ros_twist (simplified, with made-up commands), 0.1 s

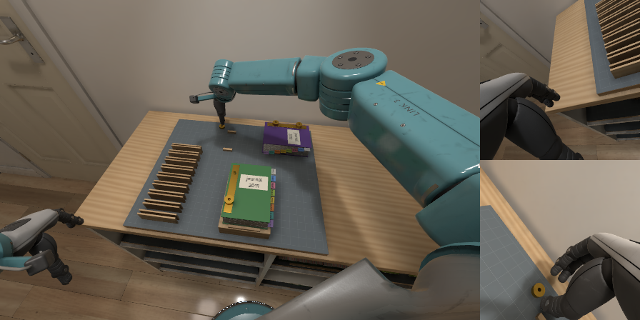R 718 -192 73, -1 0 -100, 96 -28 0, 32, tips 15 23 125, 24 70 126, 7 70 126. L 411 237 102, -8 0 -100, -100 0 8, 96, tips 15 12 123, 21 -106 124, 4 -106 125. Base. Head -23 50. Camera 176 -30 508, 59 -25 -77, -39 -92 0

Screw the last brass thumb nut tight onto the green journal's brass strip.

right_twist: {linear: {x: 0.005, y: -0.004, z: -0.026}, angular: {x: 0.00, y: 0.00, z: 0.00}}
right_gripper: {position: 0.032}
right_thumb: {thumb_x: 0.000, thumb_y: 0.000, thumb_z: 0.000}
right_index: {index_x: 0.000, index_y: 0.000, index_z: 0.000}
right_middle: {middle_x: 0.000, middle_y: 0.000, middle_z: 0.000}
left_twist: {linear: {x: 0.000, y: 0.000, z: 0.000}, angular: {x: 0.00, y: 0.00, z: 0.00}}
left_gripper: {position: 0.096}
left_thumb: {thumb_x: 0.000, thumb_y: 0.000, thumb_z: 0.000}
left_index: {index_x: 0.000, index_y: 0.000, index_z: 0.000}
left_middle: {middle_x: 0.000, middle_y: 0.000, middle_z: 0.000}
cmd_vel: {linear: {x: 0.000, y: 0.000}, angular: {z: 0.00}}
head: {pan: 0.00, tilt: 0.00}
